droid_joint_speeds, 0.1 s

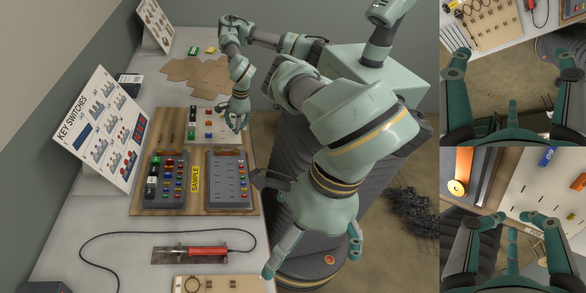R joints 97 41 -101 133 -121 98 -14, 361 -156 84, 1 1 -100, -23 -97 -1, 27, tips 0 -22 146, 19 11 147, -19 11 147. L joints 114 -10 75 86 -59 -141 61, 430 438 354, 0 0 -100, 0 -100 0, 142, tips 0 82 147, 71 -41 147, -71 -41 147. Torso joints 308. Base. Camera 617 605 754, -17 -69 -70, -98 21 4

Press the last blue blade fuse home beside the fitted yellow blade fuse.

[-0.08, 0.23, -0.16, 0.07, -0.22, -0.04, -0.08, 0.81, 0.000, 0.000, 0.000, 0.000, 0.000, 0.000, 0.000, 0.000, 0.000, 0.00, 0.00, 0.00, -0.01, 0.00, 0.00, 0.01, 0.00, 0.000, 0.000, 0.000, 0.000, 0.000, 0.000, 0.000, 0.000, 0.000, 0.000, 0.000, 0.000, 0.00]
